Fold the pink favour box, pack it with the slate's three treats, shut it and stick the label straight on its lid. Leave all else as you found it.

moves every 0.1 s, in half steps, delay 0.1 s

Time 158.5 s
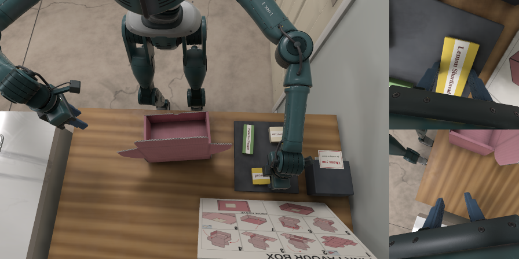C572 R410679319517598501556491418041e347641369 L559728285500600500503500400055e561648356

hold
L500500500500500500497
hold
L500500500500500500497
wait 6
L500470500
L500438500
L500410502
L494402513
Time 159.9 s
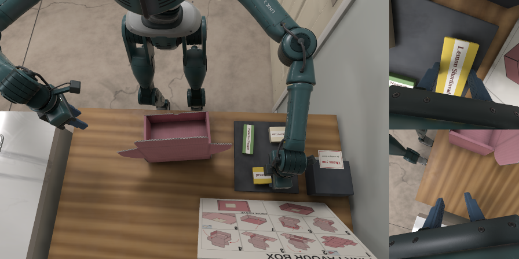C572 R410679319517598501556491418041e347641369 L559720285500600500503500400055e565643358

L483414544500506500500
L474440579502512500500
L466468604502516500500e570472569
L460484615500518500500e558480572
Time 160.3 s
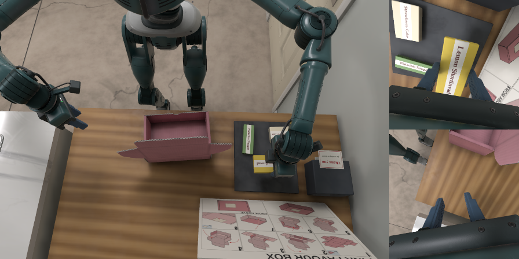C572 R410679319517598501556491418041e347641369 L555704296500600499497499400055e577635369

L448496615502522500500
L435500607502528500500
L414502588502538500500
L395502565502548500500
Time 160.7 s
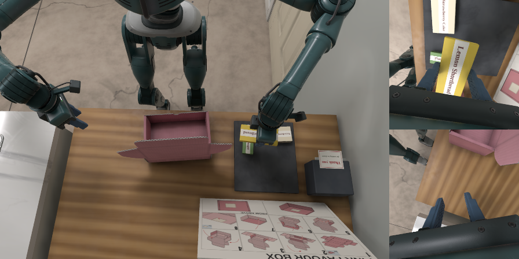C572 R410679319517598501556491418041e347641369 L543703319501600499479499402055e584634380

L381502538502554500500
L374502519502558500500e448494431
L370500502502560500500
L372500492500562500500
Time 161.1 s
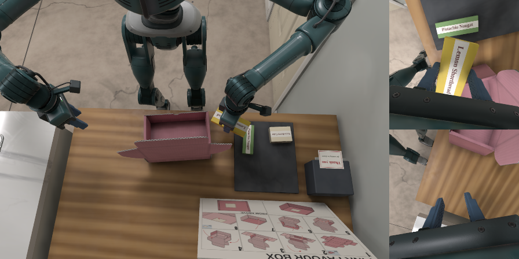C572 R410679319517598501556491418041e347642369 L518703326501600499443500418055e575633367

L373500485500562500500
L373500481500560500500
L373498481500560500500
L373500481500560502500
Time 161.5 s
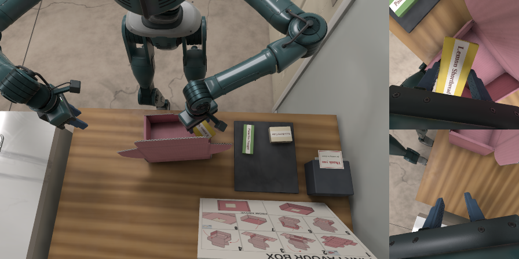C572 R410679319517598501556491418041e347641369 L488703321501600500410501456055e555634351

L384502480500556502500e397502456
L398506482500548500500
L429522489500534500500
L458536494500520502500
